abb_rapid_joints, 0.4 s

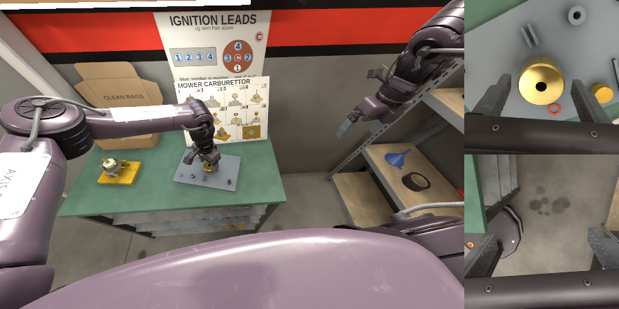R joints -2 127 -6 107 -70 33 111, 390 -474 267, 0 0 -100, 0 -100 0, 110. L joints 92 10 -113 81 -68 5 111, 493 19 47, 0 0 -100, 77 64 0, 72. Torso joints 794. Base. Camera 127 -16 633, 56 -10 -82, -18 -98 0
T_ROB_R: MoveAbsJ [-1.8,126.9,-6.3,106.6,-70.0,32.8,111.1], vmax, fine, tool0;
T_ROB_R: g_MoveTo 110.0;
T_ROB_L: MoveAbsJ [91.9,10.1,-112.8,80.8,-67.9,5.1,111.3], vmax, fine, tool0;
T_ROB_L: g_MoveTo 72.5;
Set_torso [793.5];
Set_base [0.0,0.0,0.0];

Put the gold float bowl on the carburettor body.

T_ROB_L: MoveAbsJ [90.8,9.9,-113.3,80.0,-67.1,4.4,111.0], vmax, fine, tool0;
T_ROB_L: g_MoveTo 32.5;
Set_base [0.0,0.1,0.0];
